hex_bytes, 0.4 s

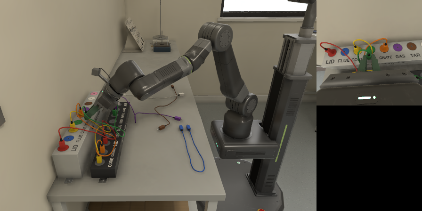R -257 428 748, -72 69 -1, -1 0 100, 13. Base. Camera 567, 0 46 89, 100 0 0

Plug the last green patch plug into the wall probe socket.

8907EC8A1800800800FFF800800800
